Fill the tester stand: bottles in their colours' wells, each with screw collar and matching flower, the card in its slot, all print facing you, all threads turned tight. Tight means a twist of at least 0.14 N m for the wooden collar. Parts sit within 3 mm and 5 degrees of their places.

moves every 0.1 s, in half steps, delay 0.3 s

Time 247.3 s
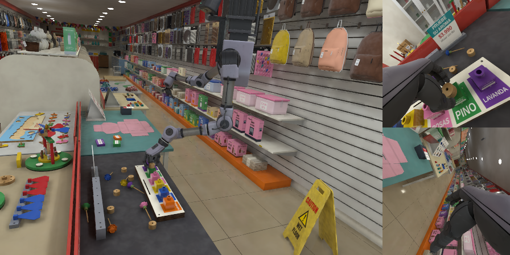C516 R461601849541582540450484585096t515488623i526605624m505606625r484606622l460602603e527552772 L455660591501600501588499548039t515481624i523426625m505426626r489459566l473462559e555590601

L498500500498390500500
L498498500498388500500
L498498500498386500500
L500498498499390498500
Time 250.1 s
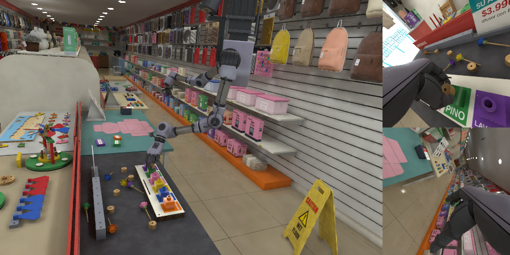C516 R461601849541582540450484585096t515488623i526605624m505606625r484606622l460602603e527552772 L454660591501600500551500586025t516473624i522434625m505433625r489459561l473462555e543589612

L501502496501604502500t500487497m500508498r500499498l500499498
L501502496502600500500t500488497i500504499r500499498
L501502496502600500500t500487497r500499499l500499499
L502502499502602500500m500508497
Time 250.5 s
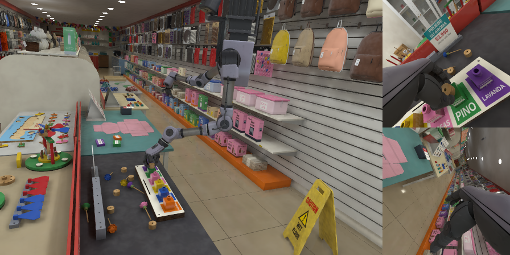C516 R461601849541582540450484585096t515488623i526605624m505606625r484606622l460602603e527552772 L455660591501600499597499523026t516474624i522434625m505433625r488458557l473461552e556590600

L502504499502606499500t499486496
L500504498502610499500t499485496i500505499m500509497
L501502496502612499500
L501502496502610499500t499482495i500507498m500510496
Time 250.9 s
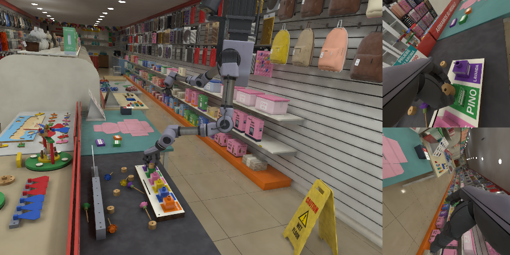C516 R461601849541582540450484585096t515488623i526605624m505606625r484606622l460602603e527552772 L455660591500600499587499451026t516474624i522434625m505433625r488457556l472460551e553588584

L501502496502610499500t500481495m500511496
L499502496500610498500
L499502498500612498500t500480494i500508498
L499502498500610498500m500512496
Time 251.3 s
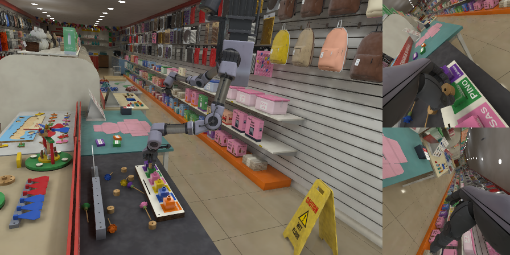C516 R461601849541582540450484585096t515488623i526605624m505606625r484606622l460602603e527552772 L455660591500600499524499403026t515474624i522434625m505433625r488457556l472460551e536584576

L498502500499610498500
L500502500499610498500
L500500502499582498500
L500498502499540498500
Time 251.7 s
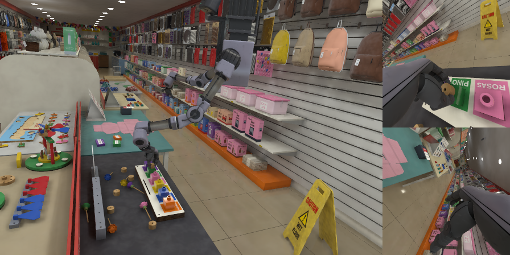C516 R461601849541582540450484585096t515488623i526605624m505606625r484606622l460602603e527552772 L455660590499600500445500416025t515473624i522434625m505433625r488457556l472460551e512578586

hold
Lt500484496i500506498m500511496
Lt500488497i500504499m500509497
L500500500500496500500t500494499i500502500m500504499
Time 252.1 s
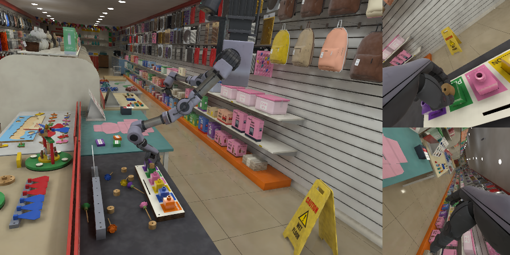C516 R461601849541582540450484585096t515488623i526605624m505606625r484606622l460602603e527552772 L455660590500600500413500451025t515474624i522434625m505433625r488457556l472460551e497570597

L500500500500492500500t500499500i500500501m500500501
L500500500500464500500t500500499i500499500m500499500
L500500502500424500500t500500499
L502500499500398500500t500501500i500499499m500500499
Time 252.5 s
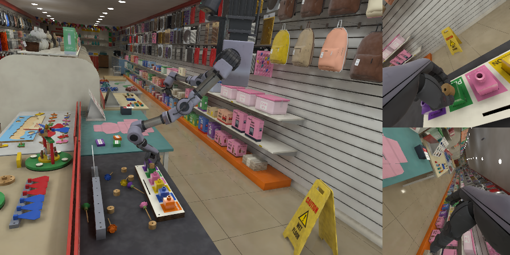C516 R461601849541582540450484585096t515488623i526605624m505606625r484606622l460602603e527552772 L455660590500600500414500449027t514475624i522434625m505432625r488457556l472460551e497570597

L500500498500392500500i500499499m500499499
L500498502502388500500t501504500i500495500m500495499r500500501l500500501
L500498502501388502500t501504500i501494500r500501505l500501504
L502500500501388502500t501503500i501494500
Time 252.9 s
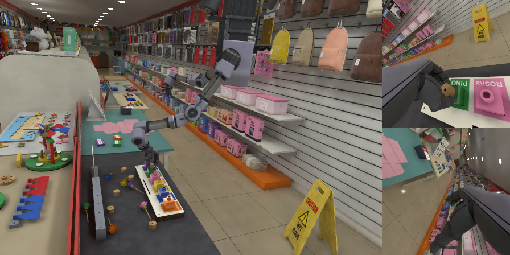C516 R461601849541582540450484585096t515488623i526605624m505606625r484606622l460602603e527552772 L455660591500600499455499411031t514477624i522432625m505430626r488457556l472460551e508577588

L500500500501390502500i500498500m500499500r500501505l500501505
L500500502501386502500r500501505l500501504
L500500502501386502500l500501504
L500500502500392502500r500501504
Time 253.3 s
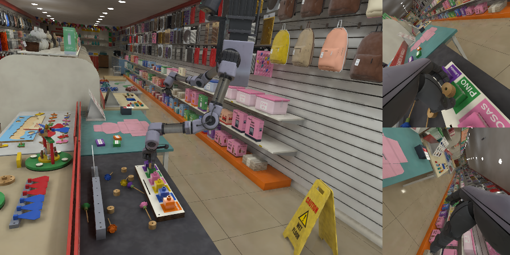C516 R461601849541582540450484585096t515488623i526605624m505606625r484606622l460602603e527552772 L455660591501600499534499406040t515480624i523425625m505426625r488458560l473461555e532584576

L498498501499398504500r500501502
L498498501499398504500
L498500500498398501500
L498500501498398501500
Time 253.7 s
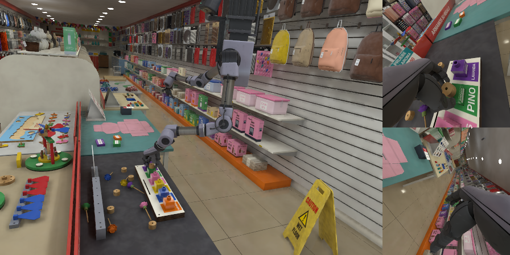C516 R461601849541582540450484585096t515488623i526605624m505606625r484606622l460602603e527552772 L455660591502600500592498460040t515480624i523426625m505426625r489459565l473462559e551588582

L498500501498396501500
L498500501498396501500
L496500499498390501500
L498500500498388500500
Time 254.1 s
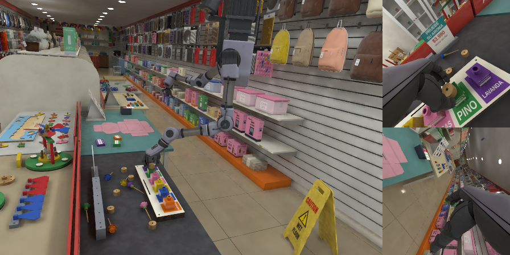C516 R461601849541582540450484585096t515488623i526605624m505606625r484606622l460602603e527552772 L455660591501600501594499534040t515480624i523426625m505426625r489460566l473462559e556590598

L499498498496390499500
L499498498496390499500
L498498500498390500500
L500498500499390498500
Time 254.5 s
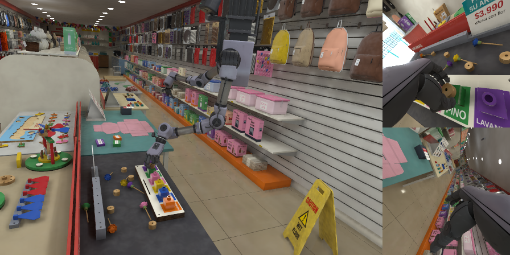C516 R461601849541582540450484585096t515488623i526605624m505606625r484606622l460602603e527552772 L455660591500600501540499592040t515480624i523426625m505426625r489460566l473462559e546590610

L500498498499390498500
L500498498500390498500
L501498496500388498500
L500498498499398498500
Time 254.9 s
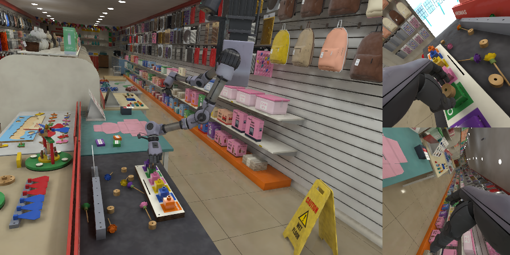C516 R461601849541582540450484585096t515488623i526605624m505606625r484606622l460602603e527552772 L454660591499600500460500592040t515480624i523426625m505426625r489460566l473462559e524585615

L502496499499438498500
hold
L504500501
L498500500502500499500
